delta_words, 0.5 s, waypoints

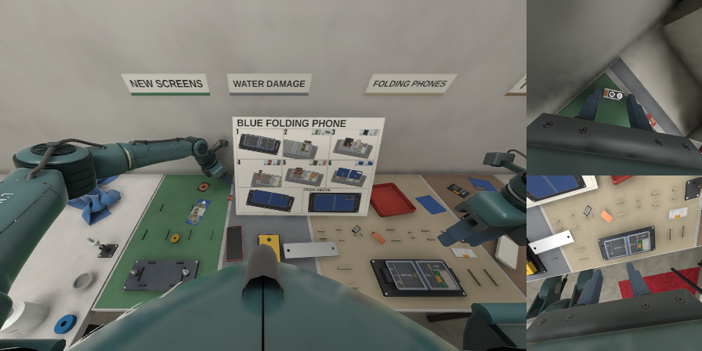R 380 328 146, -1 100 0, 100 1 0, 43. L -152 532 500, 30 93 22, 59 -1 -81, 44. Base. Head 0 46. Camera 1359, 0 72 69, 100 0 0

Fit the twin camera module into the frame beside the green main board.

R right 0 L right 4 down 2 away 2 tipaway 0 B500500500 E501500
